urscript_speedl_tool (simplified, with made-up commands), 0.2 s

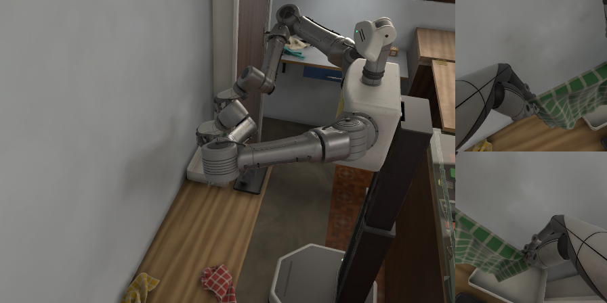R -8 1046 1413, -2 100 -7, -96 0 29, 0, tips 18 47 135, 29 52 135, 7 52 137, -12 51 131. L -62 1045 1228, 2 100 7, 96 0 -29, 0, tips 17 -42 135, 25 -52 135, 7 -51 135, -11 -52 131. Base. Camera 1371, 1 66 75, 100 -1 0

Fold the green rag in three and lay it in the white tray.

right: speedl(in_tool([0.000, 0.000, 0.000, 0.00, 0.00, 0.00]), a=5)
right: rq_move(255)
right: set_thumb([0.000, 0.000, 0.000])
right: set_index([0.000, 0.000, 0.000])
right: set_middle([0.000, 0.000, 0.000])
right: set_ring([0.000, 0.000, 0.000])
left: speedl(in_tool([0.000, 0.000, 0.000, 0.00, 0.00, 0.00]), a=5)
left: rq_move(255)
left: set_thumb([0.000, 0.000, 0.000])
left: set_index([0.000, 0.000, 0.000])
left: set_middle([0.000, 0.000, 0.000])
left: set_ring([0.000, 0.000, 0.000])
set_base([0.000, 0.000, 0.00])
